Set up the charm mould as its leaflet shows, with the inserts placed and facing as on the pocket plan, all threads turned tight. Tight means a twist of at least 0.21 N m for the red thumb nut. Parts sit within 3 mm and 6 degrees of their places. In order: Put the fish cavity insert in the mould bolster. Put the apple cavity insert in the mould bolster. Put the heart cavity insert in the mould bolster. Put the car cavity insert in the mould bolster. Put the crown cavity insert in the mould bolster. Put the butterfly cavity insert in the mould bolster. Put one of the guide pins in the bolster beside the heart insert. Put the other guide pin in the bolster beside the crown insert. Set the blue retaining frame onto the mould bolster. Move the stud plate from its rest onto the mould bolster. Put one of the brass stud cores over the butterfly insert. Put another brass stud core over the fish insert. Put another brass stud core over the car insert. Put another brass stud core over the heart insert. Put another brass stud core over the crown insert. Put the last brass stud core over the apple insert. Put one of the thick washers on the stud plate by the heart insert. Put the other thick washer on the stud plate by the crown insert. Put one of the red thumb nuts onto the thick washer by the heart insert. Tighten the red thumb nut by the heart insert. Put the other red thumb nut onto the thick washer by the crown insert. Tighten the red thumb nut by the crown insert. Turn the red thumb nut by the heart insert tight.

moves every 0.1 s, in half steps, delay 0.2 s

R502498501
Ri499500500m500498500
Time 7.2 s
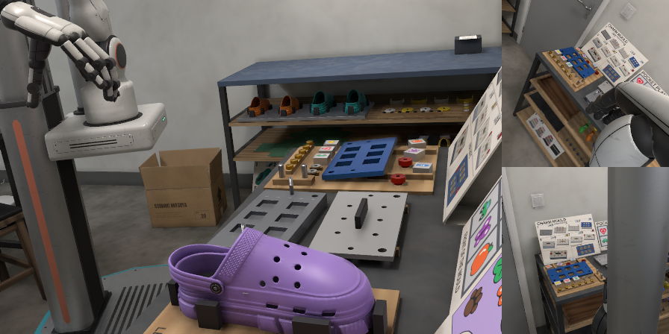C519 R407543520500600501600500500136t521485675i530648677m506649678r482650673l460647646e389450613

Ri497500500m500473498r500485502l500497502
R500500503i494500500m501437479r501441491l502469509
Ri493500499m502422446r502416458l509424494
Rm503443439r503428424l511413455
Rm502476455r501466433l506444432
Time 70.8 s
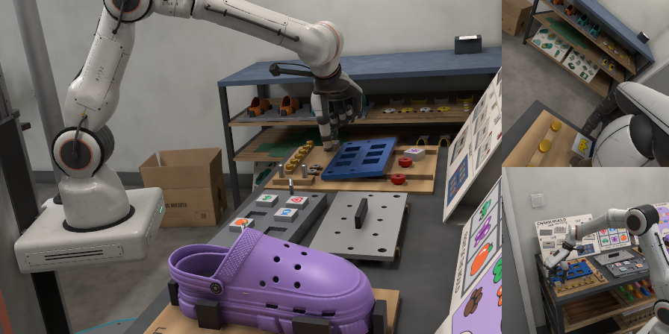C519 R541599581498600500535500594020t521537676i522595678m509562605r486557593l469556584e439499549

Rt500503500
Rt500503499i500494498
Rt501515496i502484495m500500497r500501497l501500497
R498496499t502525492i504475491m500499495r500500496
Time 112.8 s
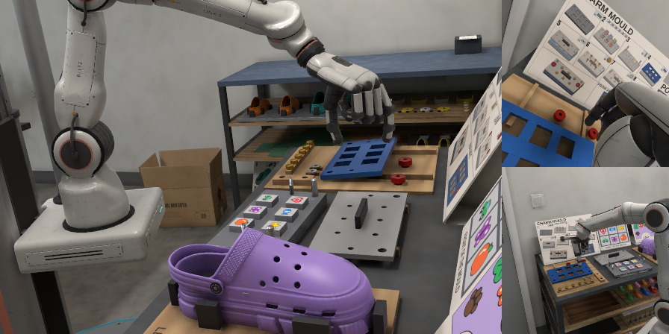C519 R556585538506600495589492455059t521511676i521622678m509562605r486557594l470556584e421491550

R521528532503488497500
R507534511
R498524499
hold
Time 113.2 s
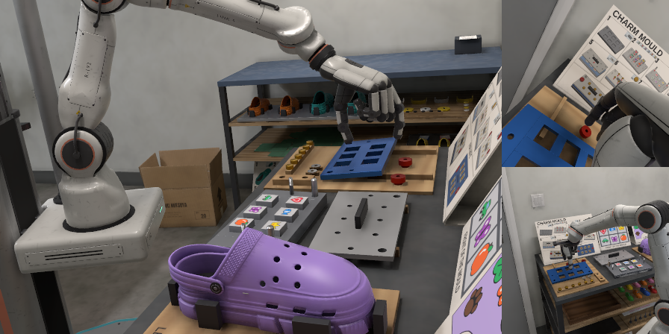C519 R561590547507600495593491465059t522511676i521622678m509562605r486557594l470556584e426493551

hold
hold
hold
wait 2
R497498497
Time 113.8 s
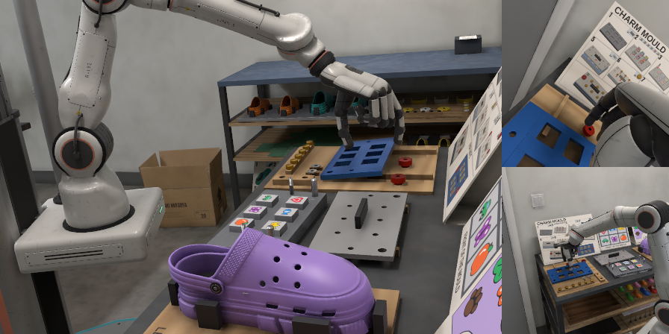C519 R561591546508600496593491464059t522511676i521622678m509562605r486557594l470556584e426493551

hold
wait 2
R496508502
R493516502500502500500
R494522501
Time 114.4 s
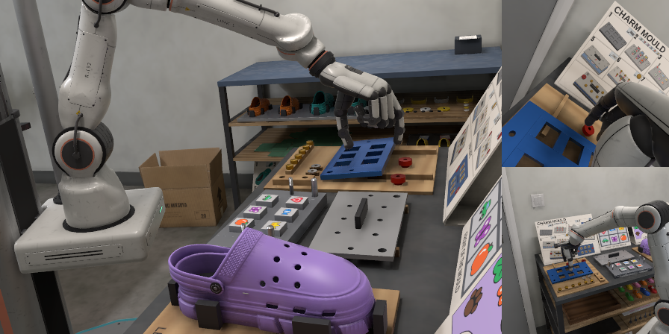C519 R561591546508600496593491464059t522511676i521622678m509562605r486557594l470556584e426493551

R497522500
R497522500
R497518500
R498510499
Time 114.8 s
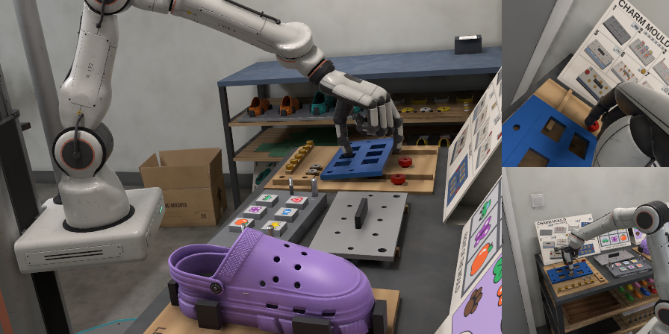C519 R560597547508600496593491464059t522511676i521622678m509562605r486557594l470556584e428494551

hold
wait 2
Rt500508500i500494500
Ri500489500
hold
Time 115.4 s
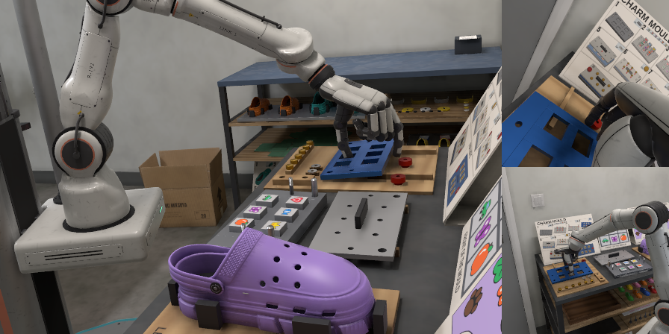C519 R560599547508600496593491464059t522511676i521622678m509562605r486557594l470556584e429494551

Rt500505500i500495500
Rt500511500i501490500m500500498r500500498l500500499
Rt501523498i502479498m500500495r500500496l500500496
Rt502532495i503469495r500500496l501501496
Ri503469494m500500495r500500496l501501496
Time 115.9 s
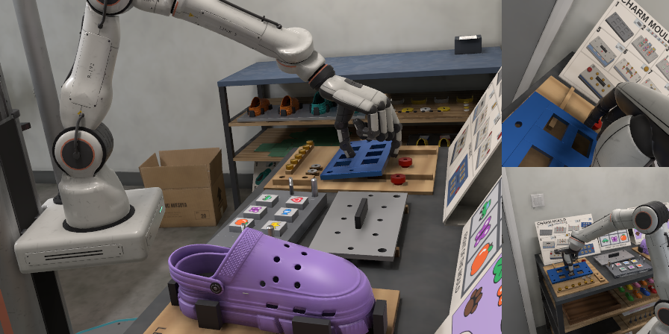C519 R560599547508600496593491464049t521518676i521614678m509562605r486557594l470556584e429494551

R498492499t502533494i503467493m500500496r500500496l501501497
R498478499m500500496r500500496l501501497
R497470495500504500500i503468494m500500496r500501496l500501497
R496466486502508501500t502531495i503471495m500500496r500501496l500501497
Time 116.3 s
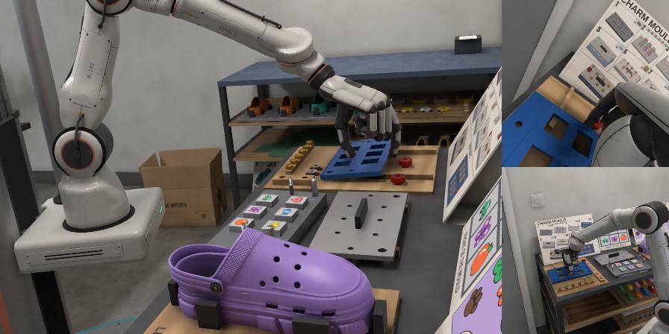C519 R560599547508600496593491464047t522519677i522613678m509562598r486557588l470557579e429494551

R493472474505514507500t501529495i502473495m500500496r500501496l500501497
R490482458507522511500t501528496i502474496m500500496r500501496l500501497
R488490454506526512500t501527496i502475496m500501496l500501497
R490496456506526512500t501526496i503476496r499502498
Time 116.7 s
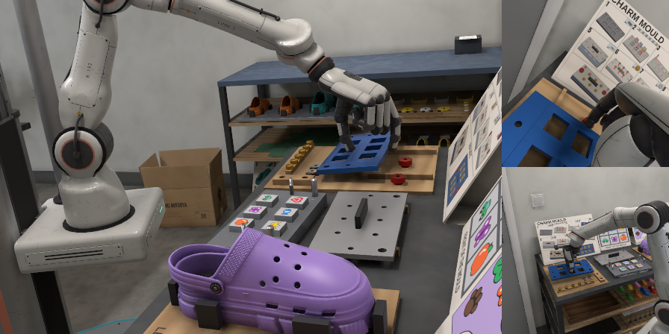C519 R559593543505600498590494456047t522519677i521612678m509562593r486558583l470558575e427494550

R492500468504520508500t501525497i503477497m500502498r499502498
R494512479502510504500t500524497i502478497
R495518491500504503500r500502499
R498514496i502477497
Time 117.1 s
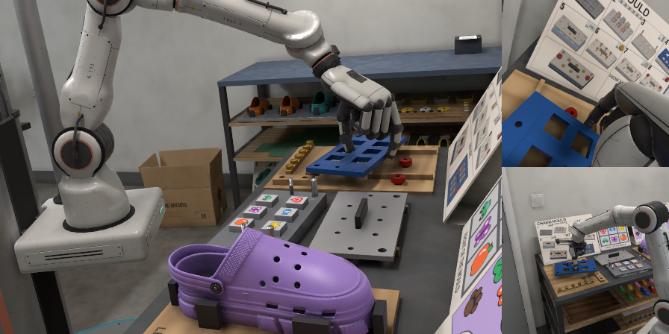C519 R557594535499600501582501442048t522519677i522613678m509563589r486560580l469559572e430494549

R500504500
hold
R497496500
hold
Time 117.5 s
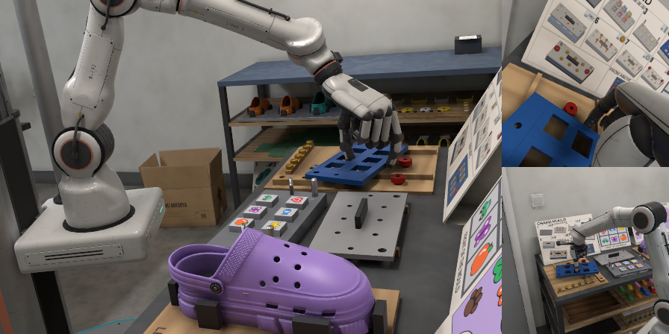C519 R557598534498600501580502441048t521519677i522613678m509564589r486561580l469559572e431495549

Rt502525497
R498500499t501512499i501488499
Rt500499500i500499500
Ri500501500
R497500500t500499500i500502500
Rt500499500i500502500
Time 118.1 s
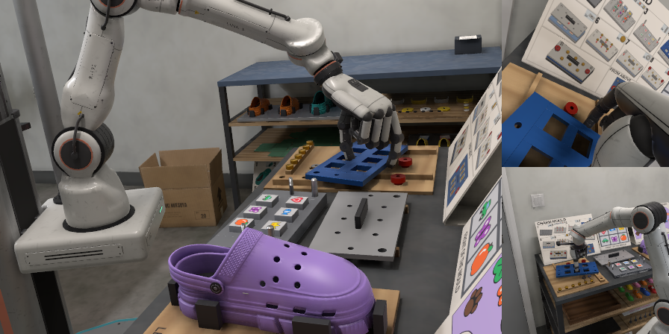C519 R557598534498600501581502441050t521518677i522613678m509564589r486561580l469559572e432495549

Rt500498500i500502500
Rt500494500i500506500m500498506r500497504l500498505
Rt500495500m500497510r500498504
Rt500497500i500503500m500498512r500497509l501497508
Rm500500509r500499506l501499506
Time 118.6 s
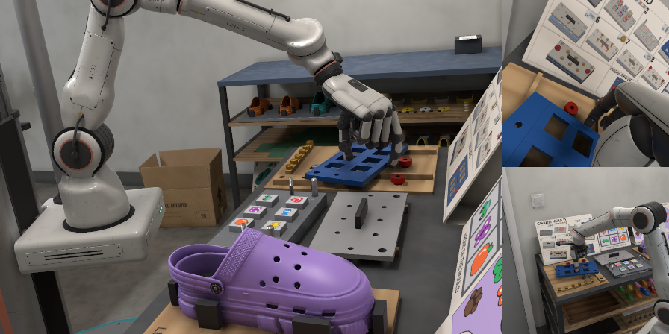C519 R557598534498600501581502441055t521515677i522618678m509564590r486561580l469559573e432495549

R498492499t500501500m500501506
R498480499m500500504r500500503l500500502
R498470499r500500503l500500503
R498468499
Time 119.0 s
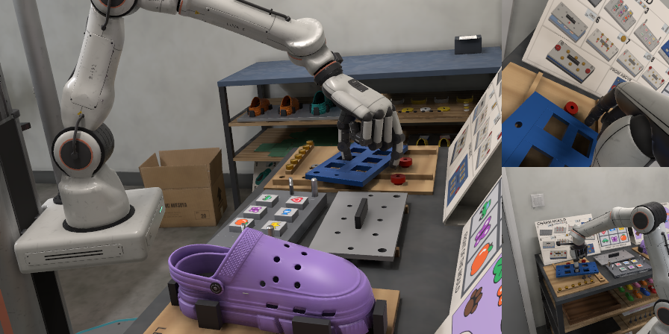C519 R557598534498600501581503441058t521512677i522621678m509562603r486558589l469556581e432495549

R498474499r500500503l501500502
Rr500499502l501499501
hold
hold
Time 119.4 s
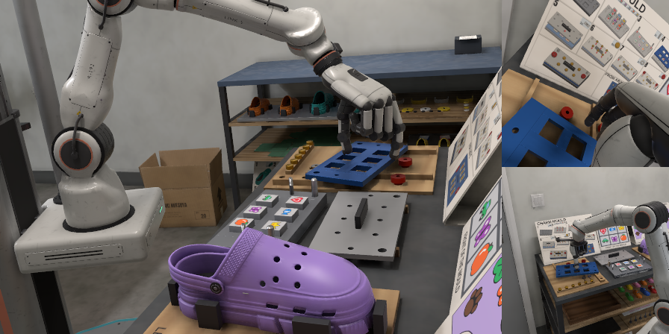C519 R557592534498600501580502441057t521512677i522621678m509561605r486558592l469556584e430494549

Rt500499500i500501500m500500501
Rt500493500i502508501m499502516
Rt500484500i506514501m498516545
Rt501478499i508523499m498556566
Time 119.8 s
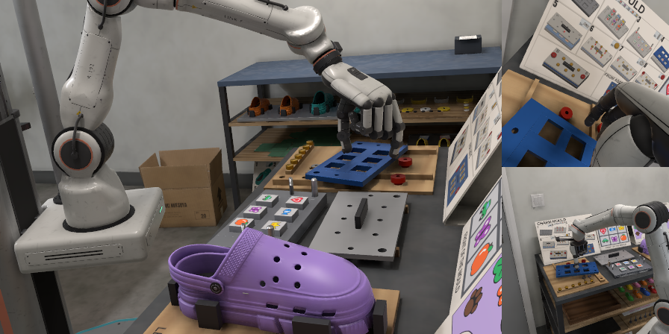C519 R557592534498600501580503441058t521512677i522621678m509561606r486557593l470555585e430494549

Rt501480498i508516499m501575555
Rt500487498i506508499m502563526
Ri504505499m502533503
Rm501517499
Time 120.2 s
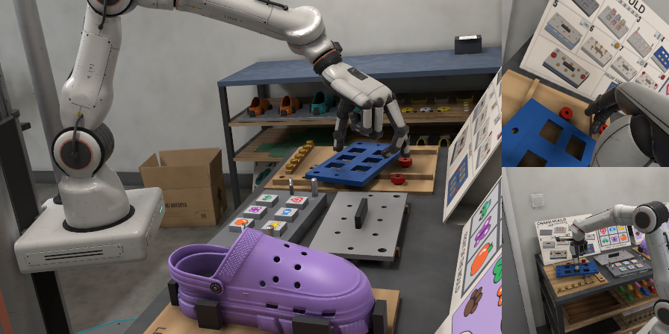C519 R557592534498600501581503441124t522488676i531645678m508623678r486557593l470555585e430494549

Rm500510500
hold
hold
R497488500
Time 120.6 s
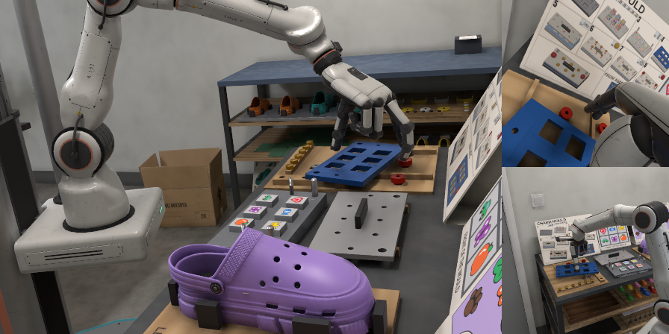C519 R557592534498600501581502441136t521484675i534649677m509649678r486557593l470555585e430494549

R497476500
R485474509
R471484520
R470498522
R480512512
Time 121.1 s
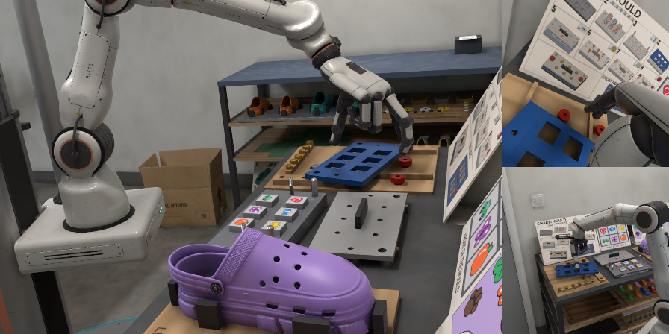C519 R556589535498600501581502441136t521484675i534649677m509649678r486557593l470555585e428494549

R491514505
hold
hold
R497508497
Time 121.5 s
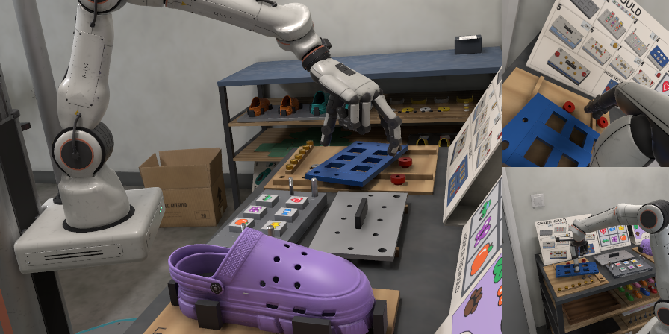C519 R551590538498600501580502441136t521484675i534649677m509649678r486557593l470555585e424492550

R497520497
R497526500501500498500
R499526502
R498526499
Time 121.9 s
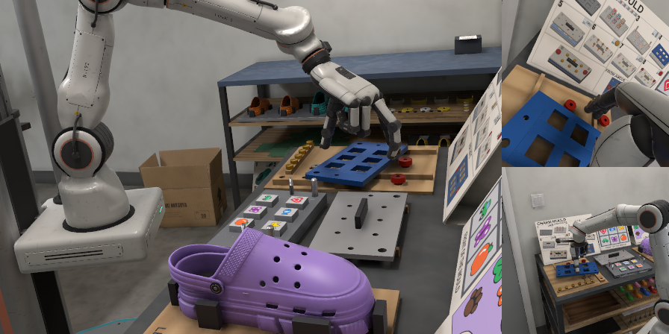C519 R551592538497600501581503441136t521484675i534649677m509649678r486557593l470555585e425493550

R498524499
R498512499500500500500
R497502500
hold
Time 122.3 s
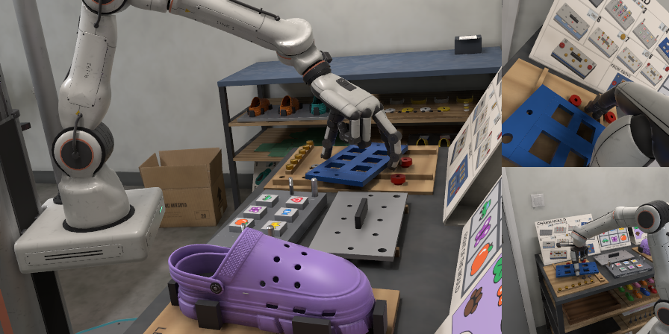C519 R551599538498600501581502441136t521484675i534649677m509649678r486557593l470555585e427493550

hold
Rt500508502i500498501m500497500
Rt500510502i500492501m500492500
Rt500509501i500489501m500489500
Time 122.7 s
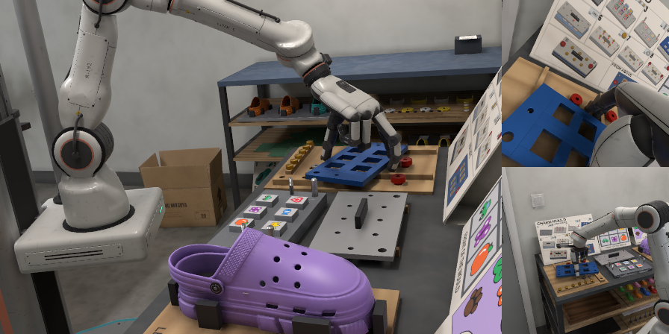C519 R551599538498600501581502441136t521484675i534649677m509649678r486557593l470555585e427493550

Rt500503500i500495500m500495500
R498498499t500505501i500498501
Rt501519503i500494502m500493500r500500497l500501497
Rt501531504i499486503m500487501r500500496l501500496
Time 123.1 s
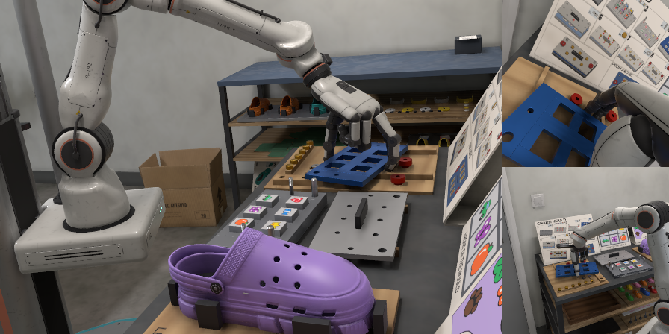C519 R551599538498600501581502441130t521491676i534642678m509642678r486557593l470555585e427493550

Rt501535503i499484503m500484500r500500496l501501496
R498496499t501535502i499483502m500483500r500500496l501501496
R498486499r500500496l501501496
R498474499r500501496
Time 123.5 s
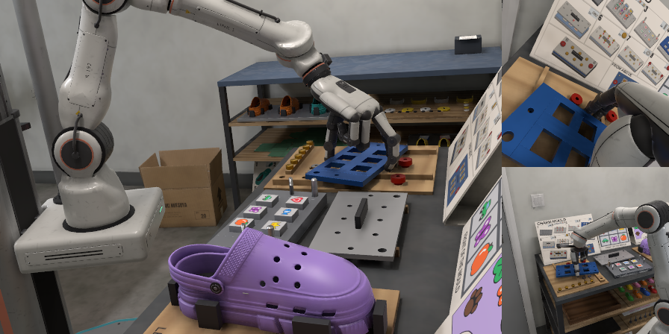C519 R551599538498600501581502441127t521494677i534642678m509641678r486557589l470556581e427493550

R500462500i499483503r500501496l500501497
R498462499r499501496l500501497
R498470499
Rr499501497l500501497
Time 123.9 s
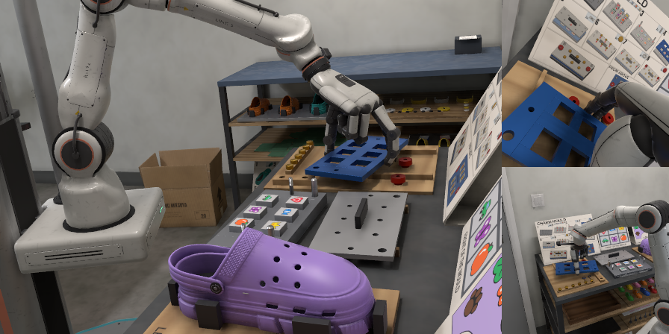C519 R551595538498600501581502441126t522494677i534642678m509642678r487558584l470557576e426493550

hold
hold
R498474499t500533502r500502499l500501499
R497454497500502500500
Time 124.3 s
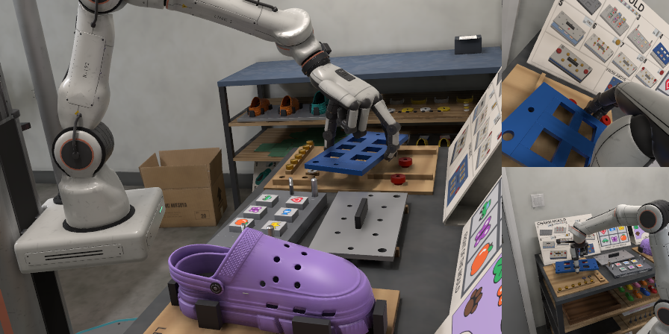C519 R551593538498600501581502441126t522494677i534642678m509642678r486559581l469559573e425493550

R490440490500510500500
R482446481500520500500r500502499
R475462470500536500500
R472482465500550500500
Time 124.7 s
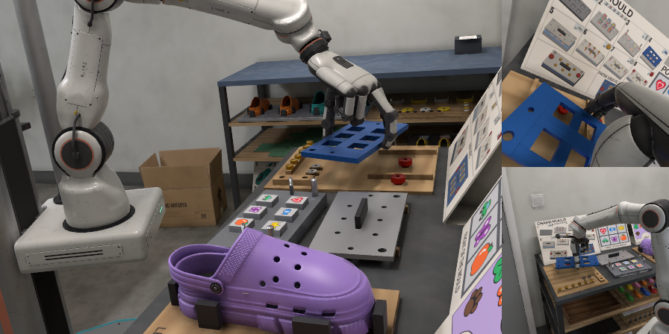C519 R550584536498600502577503437126t522494677i534642678m509642678r486560580l469559573e423492550

R467496461499558502500
R464496458499560502500
R464496456499560502500
R462496454497560503500
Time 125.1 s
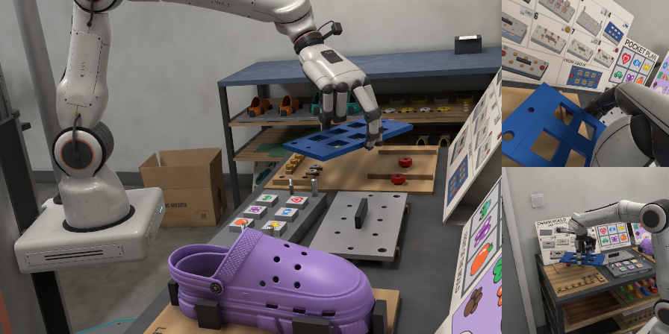C519 R544581529500600502549502413126t521494677i534642678m509642678r486561579l469559572e422492550

R462496454499558504500
R464496456499558504500
R464496456497560503500
R464498456497560503500
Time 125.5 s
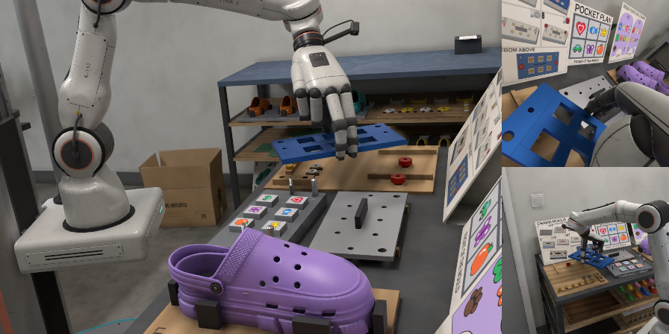C519 R536581520500600503506503400126t521494677i534642678m509642678r486561579l469559572e426493550

R462498454500558503500
R461496453500558503500
R462496454499558504500
R462496454497560503500
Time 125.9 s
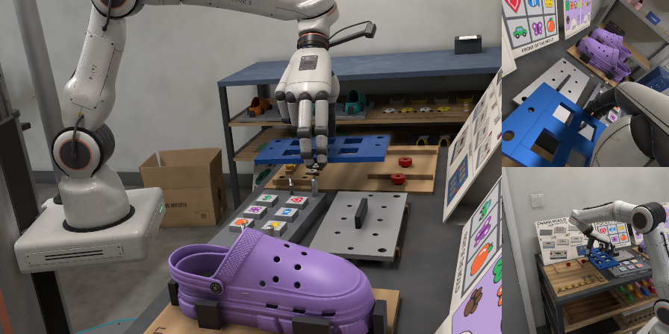C519 R528581510501600502462502407126t521494677i534642678m509642678r486561579l469559572e433496548

R462498454500560503500
R462498454500560503500
R462498454500560503500
R461498456500558503500
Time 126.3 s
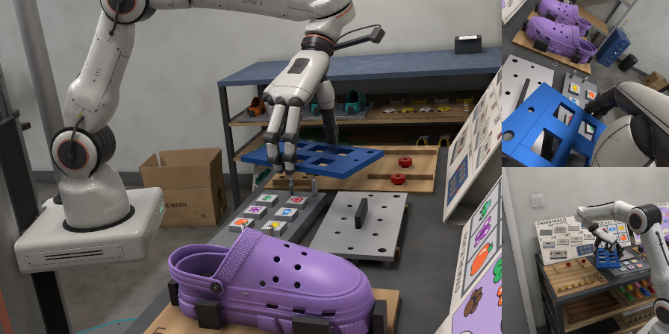C519 R520581501501600502426502433126t521494677i534642678m509642678r486561579l469559572e439499543

R460498455500560503500
R461498453500560503500
R461498456500558503500
R461498456500558503500
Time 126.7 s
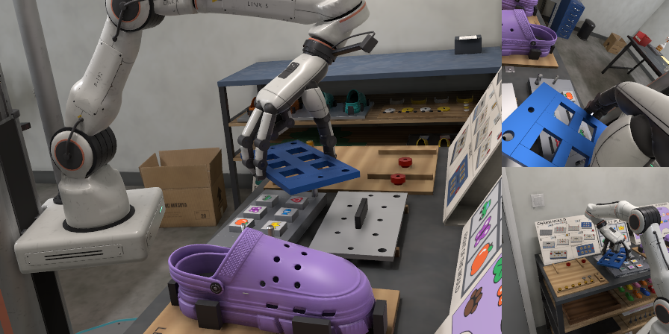C519 R512581490501600501403501477126t521494677i534642678m509642678r486561579l469559572e444503534

R461496456500560500500
R463498457500558500500
R468498464502554501500
R473500473502546501500
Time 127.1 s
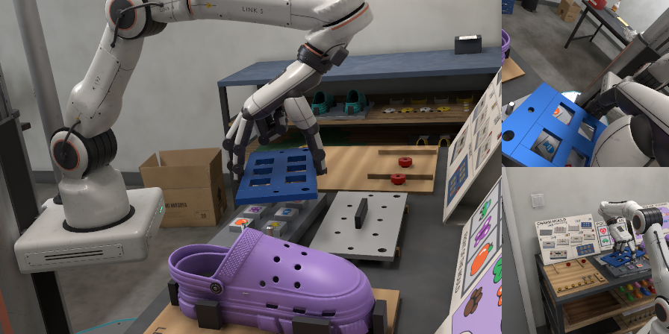C519 R505581482501600501401501517126t521494677i534642678m509642678r486561579l469559572e445506527

R481514482499528502500
R489524491500508500500
R494518498
hold
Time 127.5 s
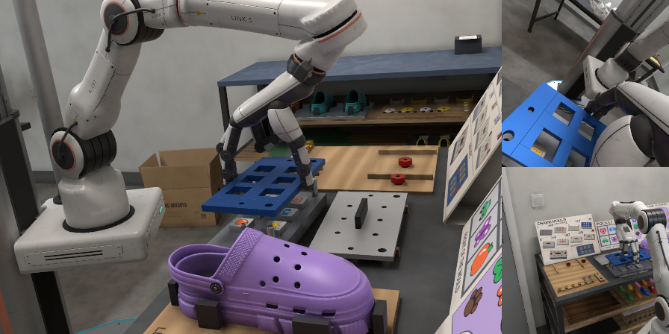C519 R500584476500600501410500544126t521494677i534642678m509642678r486561579l469559572e444508520

hold
hold
hold
hold
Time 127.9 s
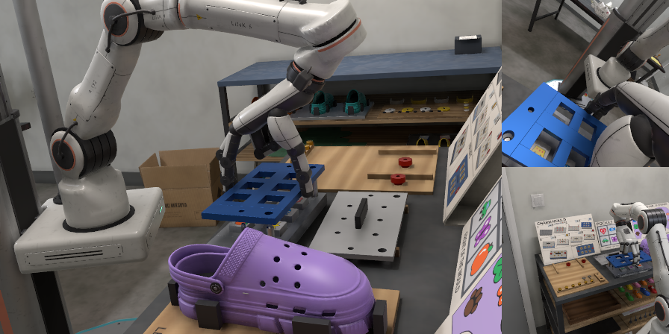C519 R500586476500600501410500543126t521494677i534642678m509642678r486561579l469559572e444508520

R497494503
R496494505
hold
R497494503
hold
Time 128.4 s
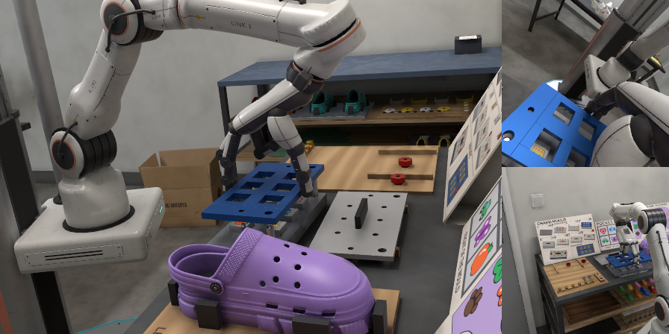C519 R500586477500600501410500543126t521494677i534642678m509642678r486561579l469559572e444508520

hold
R497500500
R499504502
R499508502500502500500
R499508502
R497508500
